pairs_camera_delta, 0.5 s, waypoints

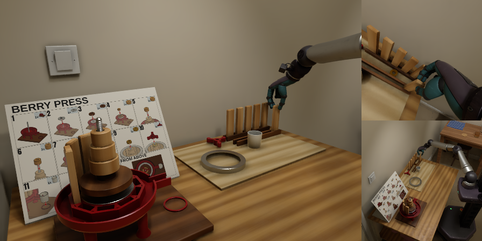R 405 -61 1085, 3 96 29, -50 -23 83, 18, tips 15 30 124, 24 64 125, 6 63 125, -10 40 66, -21 39 59. Base. Camera 402, -3 -96 -29

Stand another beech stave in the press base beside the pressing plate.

position x=+0 y=+0 z=+0 grip=-11 thumb thumb_x=+1 thumb_y=+3 thumb_z=+0 index index_x=+0 index_y=-7 index_z=+0 middle middle_x=+0 middle_y=-5 middle_z=+0 ring ring_x=+0 ring_y=+0 ring_z=+0 little little_x=+0 little_y=+0 little_z=+0 | base forward=+0 left=+0 turn_left=+0.0
